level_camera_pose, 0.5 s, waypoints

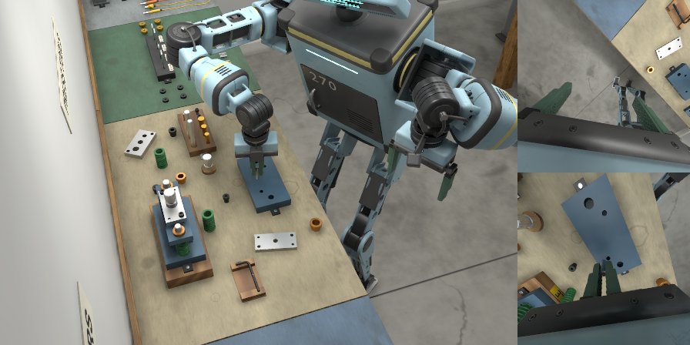R -46 1081 1055, -1 100 1, 100 1 4, 9. L 296 857 795, 0 100 0, -74 0 68, 110. Base. Camera 2060, -3 72 70, 100 4 0
R488770514499600501600501504009 L574714449500600500426500568110 B500500500

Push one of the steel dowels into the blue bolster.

R491777511500600500600500504000 B499500500
